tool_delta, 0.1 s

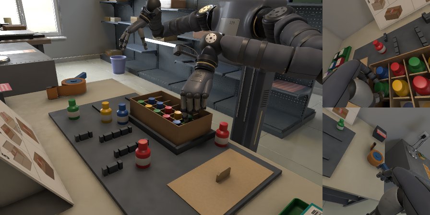R -127 195 1141, 0 100 0, -91 0 -41, 96, tips 15 -12 123, 21 106 124, 4 106 125, -13 107 122, -28 104 102. L 89 295 601, 0 100 0, 49 0 87, 9, tips 16 -30 124, 16 -62 125, 7 -45 62, -10 -43 56, -22 -41 51. Base. Camera 386, 1 41 91, 100 -3 0

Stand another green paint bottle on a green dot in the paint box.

R500500500 L500501507500500500491t501489497i501511497m500500500r500500500l501500500 B500500500
